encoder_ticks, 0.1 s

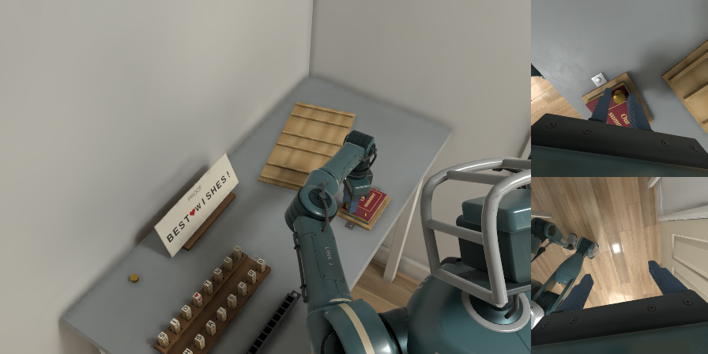R joints -8 124 2 132 -68 64 2, 314 -325 142, 0 0 -100, 61 -79 0, 95. L joints 93 -7 -112 45 -72 77 135, 564 -31 44, 0 1 -100, 100 -7 0, 28. Torso joints 352. Base. Camera -297 473 1155, 66 -21 -72, -30 -95 0
1962,3455,2075,3551,1280,2772,2070,95,3105,1972,773,2555,1231,2925,3578,28,352,0,0,2048

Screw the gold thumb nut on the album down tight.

1962,3455,2075,3551,1280,2772,2070,95,3105,1972,773,2555,1231,2926,3578,0,352,0,0,2048
